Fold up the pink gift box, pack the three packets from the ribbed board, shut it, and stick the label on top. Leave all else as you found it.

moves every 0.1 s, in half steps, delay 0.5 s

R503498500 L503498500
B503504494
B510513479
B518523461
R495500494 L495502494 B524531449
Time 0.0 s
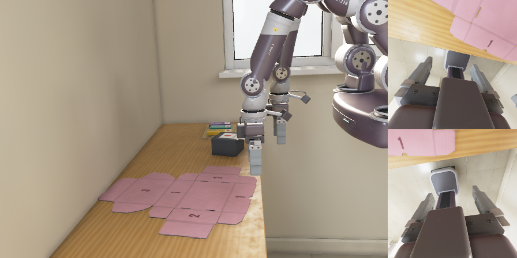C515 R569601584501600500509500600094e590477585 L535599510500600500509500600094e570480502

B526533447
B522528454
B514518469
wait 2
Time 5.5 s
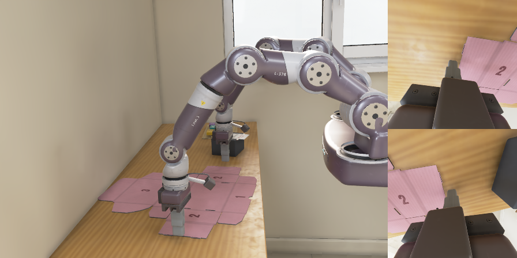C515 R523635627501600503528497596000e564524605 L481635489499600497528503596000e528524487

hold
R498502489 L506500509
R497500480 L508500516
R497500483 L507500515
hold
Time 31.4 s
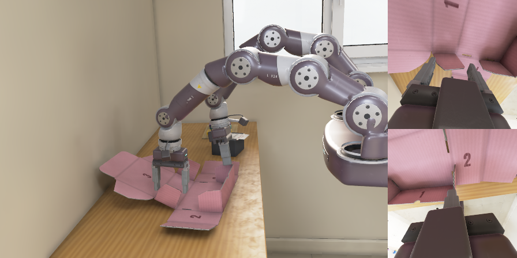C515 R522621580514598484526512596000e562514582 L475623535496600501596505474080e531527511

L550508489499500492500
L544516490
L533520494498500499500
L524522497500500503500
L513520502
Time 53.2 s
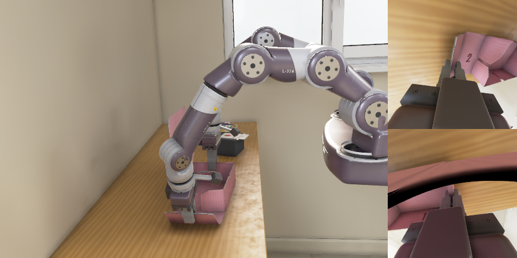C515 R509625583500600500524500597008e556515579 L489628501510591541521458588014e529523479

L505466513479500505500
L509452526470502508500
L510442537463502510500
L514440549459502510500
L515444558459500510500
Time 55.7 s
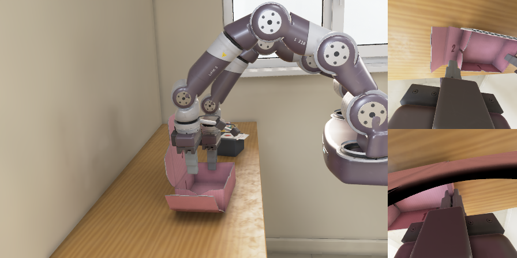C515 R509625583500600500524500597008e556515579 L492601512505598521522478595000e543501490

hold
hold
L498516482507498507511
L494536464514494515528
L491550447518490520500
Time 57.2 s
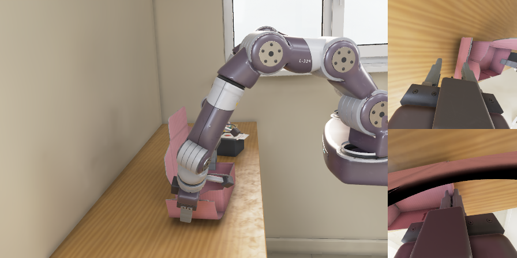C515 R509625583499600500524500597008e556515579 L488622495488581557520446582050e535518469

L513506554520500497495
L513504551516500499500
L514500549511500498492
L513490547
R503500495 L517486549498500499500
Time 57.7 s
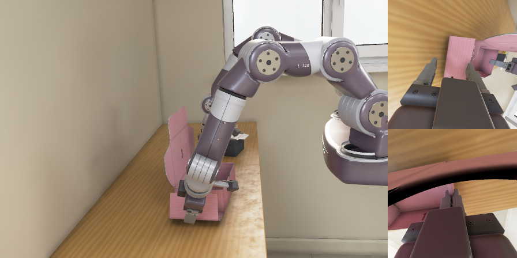C515 R509625583499600500524500597008e556515579 L490623506485572568517434573072e535521471

L517490552490502500500
L518496554483504500497
L519504560478508496500
L519512563474510491500
L521522567471510489500
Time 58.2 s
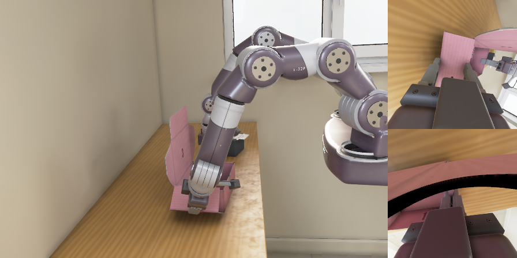C515 R509625584499600502524499597009e556515579 L493622517485564575516426566060e534523475

L522536565469510488500
R499500502500500500500 L498500499502500501500
L494502478518496503500
hold
hold
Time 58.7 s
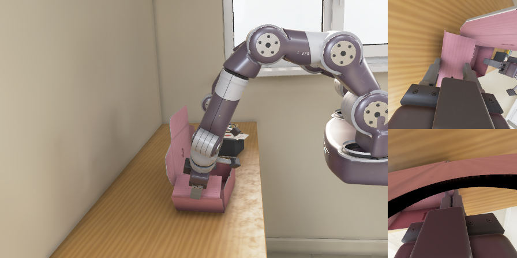C515 R509625584499600502524499597009e555515579 L495616525487579559519443580057e539512487

hold
hold
hold
L503492492500500500503
L504480483500500500505
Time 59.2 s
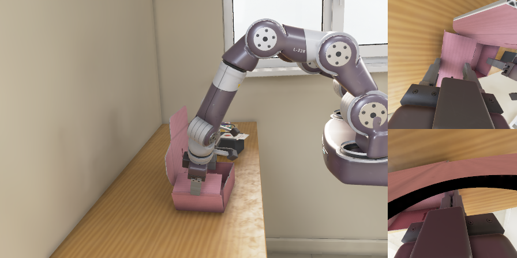C515 R509625584499600502524498597008e556515579 L494616527490584553519449584057e540509490

L503466468
L499462450499500502503
L488470430497502500500
L480484414496502499500
L473492404494502498500
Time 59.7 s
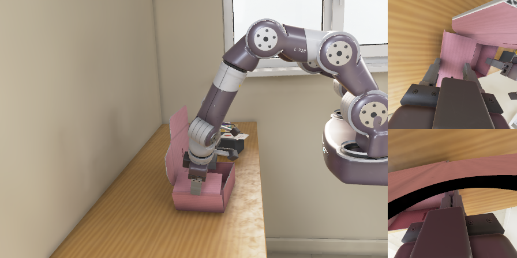C515 R509625584499600502524498597008e556515579 L495616528489583554519448583057e541509489

L473494404493502500503
L479494423494502501500
L487496446
L494498471497502500500
hold
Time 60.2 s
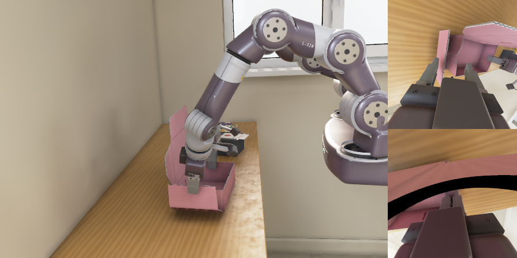C515 R509625584499600501524499597008e556515579 L492608513489584553520449584065e542505481

hold
hold
L503526510509496501500
L504556518519492504503
L505572521525492506500
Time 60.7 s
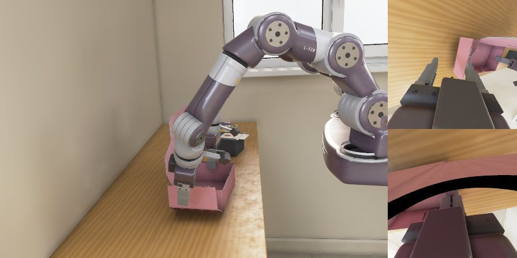C515 R509625584499600502524499597008e556515579 L487607496491585551522452585068e540507473

L505568521525492506503
L507546527520494502500
L512522538517498500500
L513508544513500499500
L513506547511500498500
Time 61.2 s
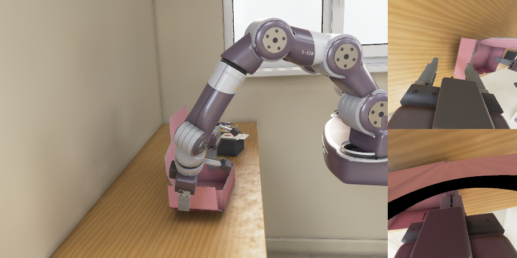C515 R509625584499600501524499597008e556515579 L487613497489582556520447582069e538511471

L514504549512500497500
L513504551515500496492
L514502549517500497500
L514500549514500498495
L514490542506500499500
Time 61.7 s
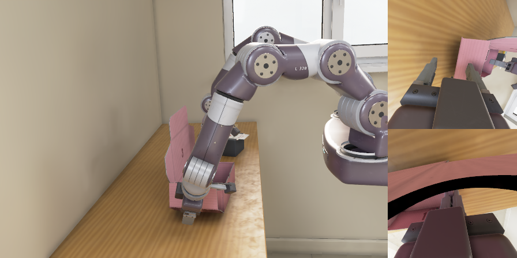C515 R509625584499600502524499597008e556515579 L489624505486571569518434573072e533522470

L512480535494500501500
L510476531482500504500
L511478530478500506500
L509486519484500506500
hold
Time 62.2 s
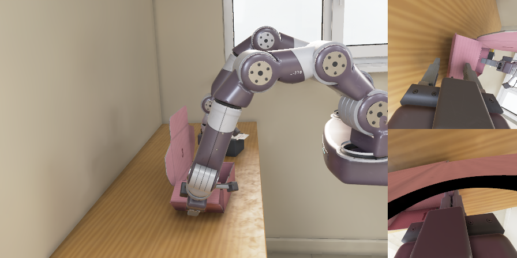C515 R509625584499600502524498597008e556515579 L492625518488562577516424563059e532527475

hold
hold
L504496515488504496500
L506494529476508495497
L507492535472508497497
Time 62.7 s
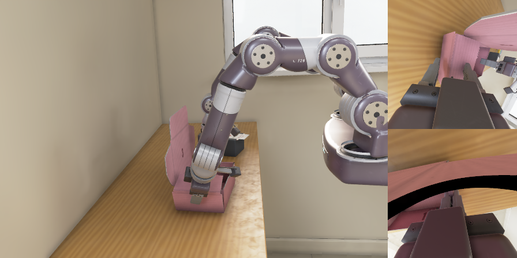C515 R509625584499600502524499597008e556515579 L494620525485570569518433572059e537518483

L510496531476506500500
L511498530477504498500
L510502527478504496500
L506502516484504498500
hold
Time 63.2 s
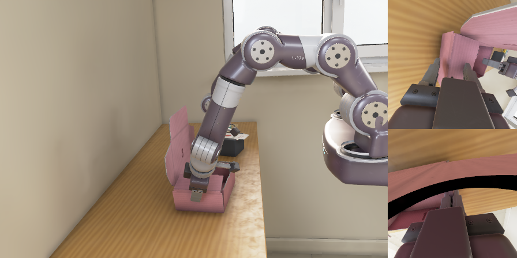C515 R509625584499600502524498597008e556515579 L495620528488576564519439577056e537515487

hold
L503498500
L503500500498500499500
L503510502488502496500
L503522502476504493496
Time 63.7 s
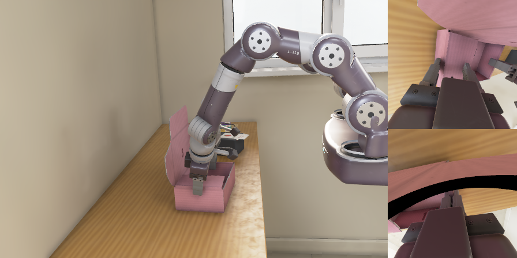C515 R509625584499600502524499597008e556515579 L496620535492588548522455586056e539511497

L502532504464506492500
L500538503457506494493
L494538498454502502500
L490542497457500511494
L479532495464500526496
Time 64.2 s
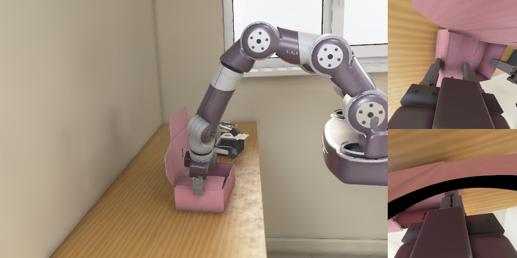C515 R509625584499600502524499597008e556515579 L496620535494589545522458588056e539511498

L473524493474500536500
L471512492485500541496
L472504495495502541500
L475502494501504540500
L476500493504504540500
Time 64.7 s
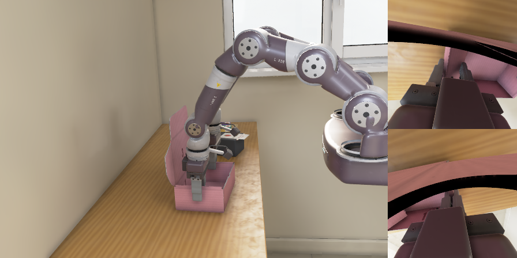C515 R509625584499600502524498597009e556515579 L495629535496599509524492597040e536516510

L479498492506504536500
L483498493504502532485
L489502492502500521500
L495510494
L496516495
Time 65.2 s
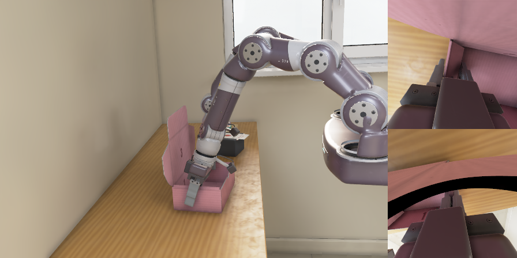C515 R509625584499600501526499597009e556515579 L489633534467595498524510596039e542520515

L498518496
L501518496
L501516496496498502490
L501516496496498502490
L500514497499500502490
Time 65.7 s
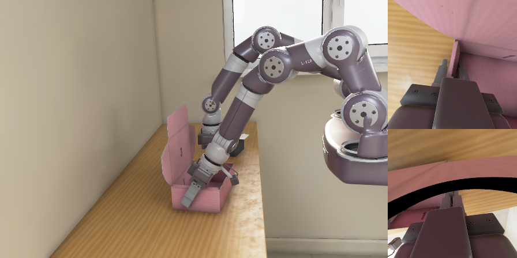C515 R509625584499600501527499596009e556515579 L486633533446584504525511596026e553528509

L500514497498500503490
L500514497497498505490
L498514499497498505490
hold
hold
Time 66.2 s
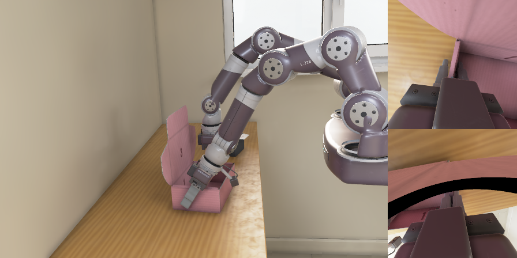C515 R509625584499600501527499596009e555515579 L485634532446584503524512596022e552529509

hold
hold
hold
L498518496491494506509
L498520496
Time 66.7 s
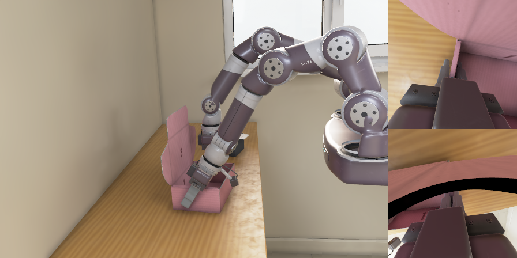C515 R509626584499600501527499596009e555515579 L486634532447585506526510596017e552529508

L497524493
L496526495497496505509
L497526493
L497526493497498505509
hold
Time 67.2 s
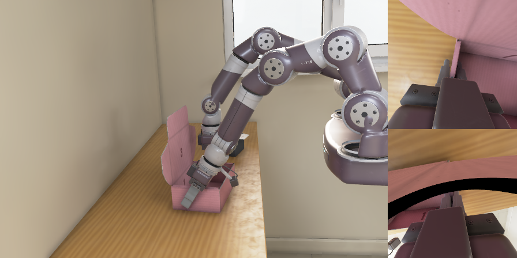C515 R509626584499600502527499596009e555515579 L486634533447585507527509596017e552529508

hold
hold
hold
hold
hold
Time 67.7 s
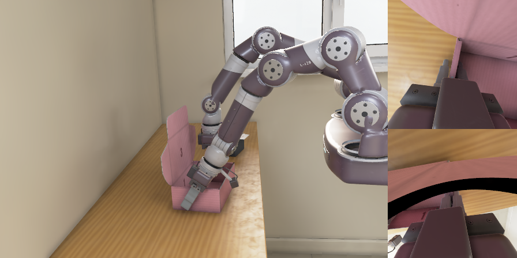C515 R509625584499600501527499596009e555515579 L486635532447585504525511596021e551530509

hold
hold
hold
hold
hold
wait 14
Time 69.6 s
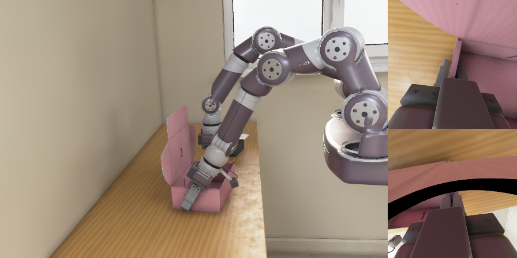C515 R509625584499600501526499596009e555515579 L486635532448585503525512596021e551529509

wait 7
R498500499500500500500
hold
hold
hold
R500498497500498500511 L496522495500498507510
L491512499500500507503
R501498498500498500527 L489500502500504507515
L485490507499506509500
R500496500502498501500 L484482508498506506500
R506486499503496502500 L498478506498502496500
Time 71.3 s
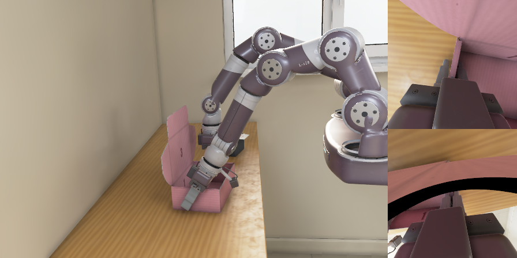C515 R509625584499600501527499596009e555515579 L486635532448585503525512596021e551529509

R511472498507498505500 L512476501498498486500
R516458502509500509500 L522474496495496477500
R520448507510500510504 L526472494492496470500
R533446519505490506500 L530464492492496467500
R550450533500476500505 L534454490494496467500
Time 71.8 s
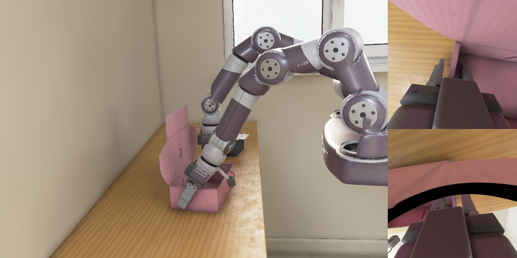C515 R509625584499600502526499597040e556515579 L483633533447585504529513595040e551529509

R564456548497464498500 L535446488497498466500
R571460558495460497505 L536444484499502467500
R567472578496468495500 L535444468499514474500
R558486601498480496505 L534448446501526481500
R551500618 L532454424502538487500
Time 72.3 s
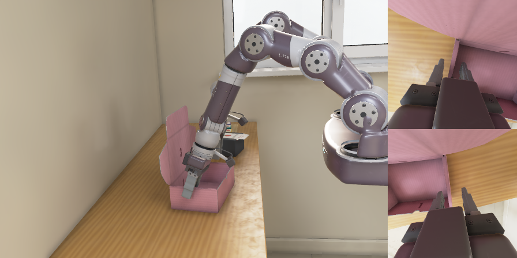C515 R514613587492599507521495598049e563504578 L488625533468595498528512595040e542513514

R548506625501500498503 L527458411503544490500
R545508623502506501500 L512466398500544493500
R541508615501512506503 L491476383500542497497
R536506607500518507500 L473484373497540500497
R535506602501520508504 L463488366496538502500
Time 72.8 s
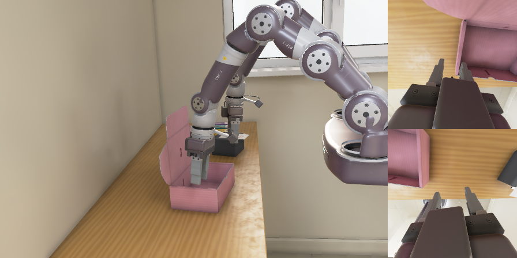C515 R530606607492600501494498600059e575494589 L497611524489599499542505591040e544501507

R534506600501520508500 L460490363496536502500
R534504600501520508503 L460490363498536503500
R534504600501522508500 L459490365498536503500
R534506600501522508500 L461490366497536505500
R528506584501518508500 L467492385496530502500
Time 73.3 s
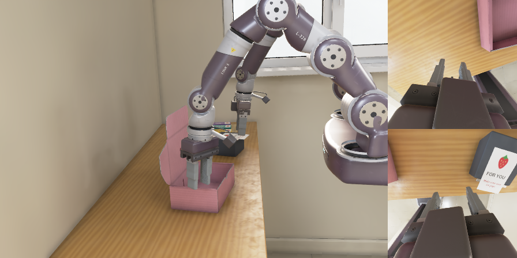C515 R540608637489599501504499600069e582496606 L495604496492600503573504568037e546494489

R522504565501512506500 L476494414496524502500
R513500537500508503500 L487496449
R507500515 L496498478499506502500
hold
hold
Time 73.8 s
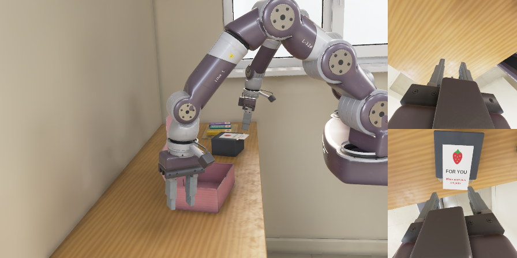C515 R549609662482598504522500598072e588502620 L484602462491599505591506542037e542498471

hold
hold
R501498498 L501500498
R500496497 L502500497
hold
hold
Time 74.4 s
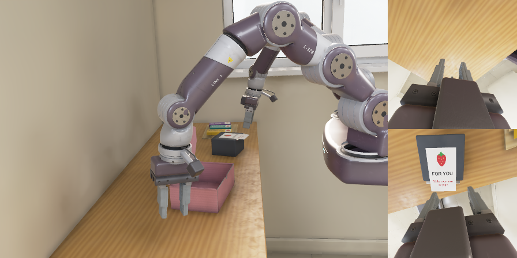C515 R551610669480598505526501596072e591505624 L481601453491599505594507533037e540502465

L501498498
hold
B500498500
B502492502
B505481506
B508469510
B510458512
B512449514
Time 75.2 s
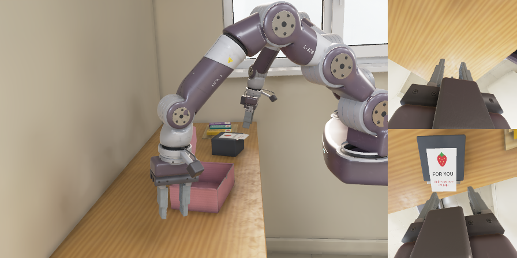C515 R550610668480598505526501596072e590504624 L481602452491599505594507533037e540502464

B514442517
B516437519
B516434519
B516434519
B516436518
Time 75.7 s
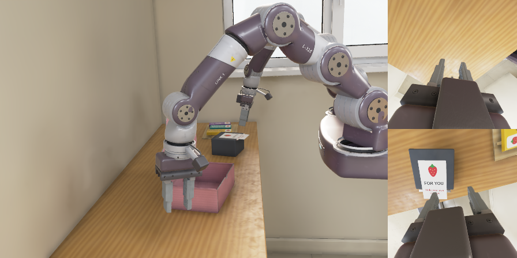C515 R547610681480598505523500597072e588505636 L483602463490599505593507536037e542502475

B515440517
B513446516
B511454514
B509463511
B507474507
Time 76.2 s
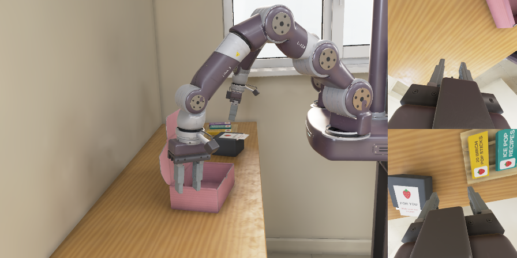C515 R537610710480598503517501599072e582504666 L489602488490599504590507543037e547502503

B504486504
hold
hold
hold
hold
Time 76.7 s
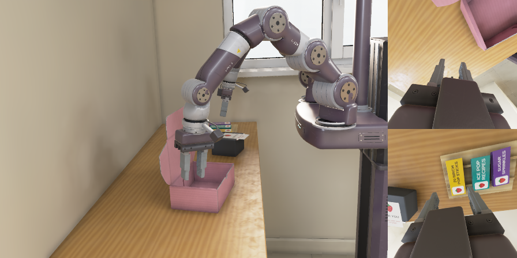C515 R529610731479598502512501599072e575504691 L492601507490599503588508547037e549502526

hold
hold
hold
hold
R500518500
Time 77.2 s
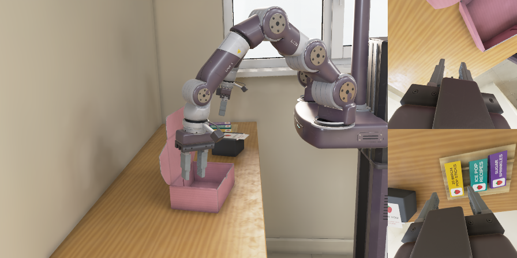C515 R528609732479598502511500599072e574504694 L492602507490599503588507547037e549502529

R498540503
R494556505500502500500
R494560505
R495562504502502501500
R497562505
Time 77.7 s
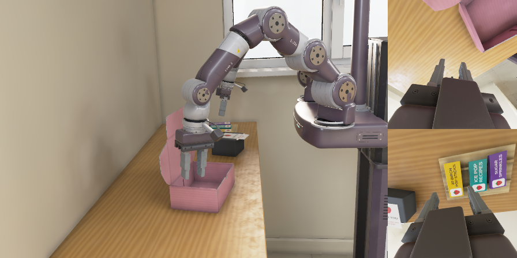C515 R528610732479598502511500599072e574504694 L492602508490599503588507547037e549502529

R497556505
R498546503
R499526502
R500508500
hold
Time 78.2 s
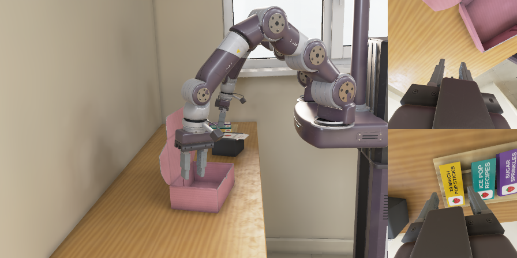C515 R526625733480598502513500599072e569514699 L491602508490599503588507547037e549502529

R501498498500502500497
hold
R503498500500500500497
R503498500
R503498500500500500497
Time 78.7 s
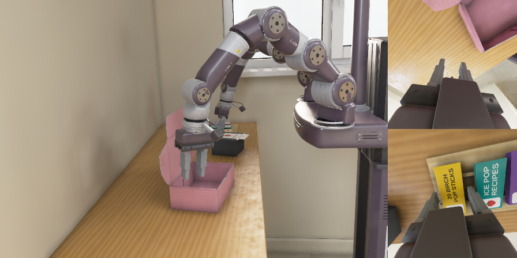C515 R525634734479598503513500599072e567522702 L491602508490599503588507547037e549502529

hold
R501498498500500500497
hold
R501498498500500500497
hold
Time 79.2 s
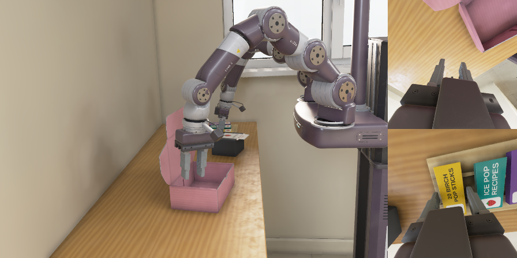C515 R525634734480598503513500599067e567522702 L491602508490599503588507547037e549502529

R503498500502500501497
hold
R503498500500500500497
hold
hold
